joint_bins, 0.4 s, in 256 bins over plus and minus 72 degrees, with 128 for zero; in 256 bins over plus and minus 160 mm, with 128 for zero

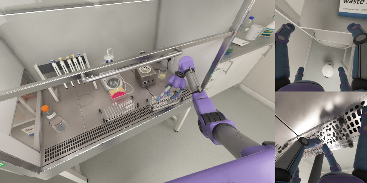R joints 36 22 63 85 -139 -154, 636 -411 48, -9 24 -97, -93 -36 0, 10, tips 0 -14 179, 139 0 163, 0 15 179, -139 0 163. L joints 13 103 88 -130 91 -51, 548 781 493, 42 43 -80, 87 -43 23, 195, tips 0 110 179, 110 0 179, 0 -110 179, -110 0 179. Camera 98 -20 731, 68 -17 -72, -24 -97 0

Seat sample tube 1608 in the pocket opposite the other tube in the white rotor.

123 133 142 138 128 135 0 128 128 128 125 128 130 128 128 128 131 128 130 127 128 128 129 127 128 255 128 128 128 128 128 128 128 128 128 128 128 128
